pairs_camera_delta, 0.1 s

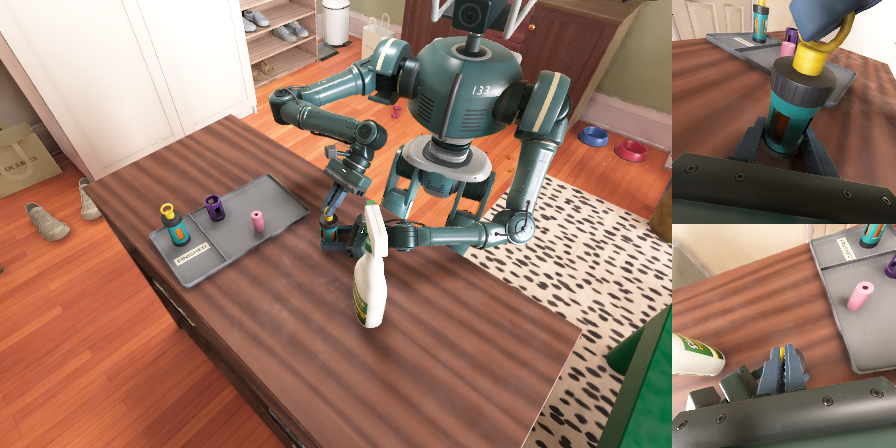R -20 -35 933, -50 83 24, -67 -54 50, 5. L -19 39 1016, -89 3 46, 30 -70 64, 46. Base. Camera 800, 0 -67 -75

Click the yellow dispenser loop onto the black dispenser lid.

R: position x=-2 y=+12 z=+11 rotation rx=+1.3 ry=+0.2 rz=-0.4 grip=-5 | L: position x=-1 y=+4 z=+3 rotation rx=-0.1 ry=+0.5 rz=-0.2 grip=-9 | base forward=+0 left=+0 turn_left=+0.0
